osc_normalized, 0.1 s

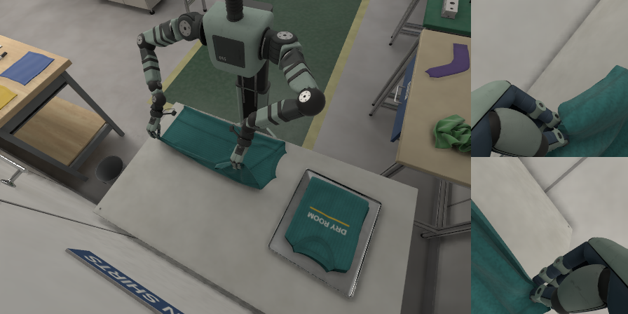R 467 -316 868, 21 0 -98, 98 0 21, 0, tips 12 32 105, 18 45 106, 2 43 106, -10 39 102. L 475 174 935, 20 -1 -98, -98 0 -20, 0, tips 12 -31 105, 18 -42 105, 4 -42 105, -11 -38 102. Base. Camera 836 429 1859, -38 -26 -89, -44 90 -8

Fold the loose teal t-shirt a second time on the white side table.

[-0.032, 0.000, 0.000, 0.001, -0.016, 0.001, 1.00, 0.000, 0.000, 0.000, 0.000, 0.000, 0.000, 0.000, 0.000, 0.000, 0.000, 0.000, 0.000, -0.088, -0.002, 0.000, 0.000, -0.016, -0.001, 1.00, 0.000, 0.000, 0.000, 0.000, 0.000, 0.000, 0.000, 0.000, 0.000, 0.000, 0.000, 0.000, 0.000, 0.000, 0.000]
